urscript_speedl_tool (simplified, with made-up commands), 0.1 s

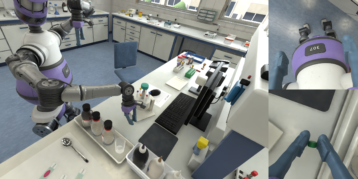R 58 610 498, 27 94 -19, -58 1 -82, 14. L -316 314 881, 0 100 0, 10 0 -99, 100. Camera 1609, 7 61 79, 99 -11 0

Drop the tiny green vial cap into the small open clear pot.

right: speedl(in_tool([0.066, 0.207, -0.067, 0.08, -0.62, -0.29]), a=5)
right: rq_move(238)
left: speedl(in_tool([0.000, 0.001, 0.000, 0.00, 0.00, 0.00]), a=5)
left: rq_move(0)
